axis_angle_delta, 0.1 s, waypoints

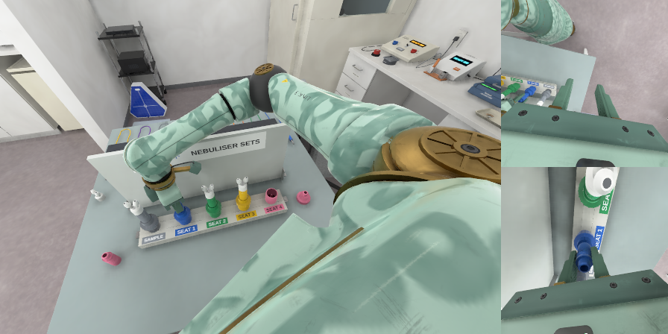R 441 -91 128, 1 1 -100, -99 17 -1, 25. L 338 295 381, 1 0 -100, 50 87 0, 42. Base. Head -45 50. Camera 97 -54 623, 45 -45 -77, -71 -71 0

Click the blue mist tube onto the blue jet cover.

right position: 0.0 0.0 -0.8; rotation: 0.14 -0.63 -0.76 0.3; gripper: 1.6
left position: 0.0 0.0 0.1; rotation: 0.59 -0.71 -0.39 0.2
base: 0.0 0.1 0.0
head: 0.4 -0.1
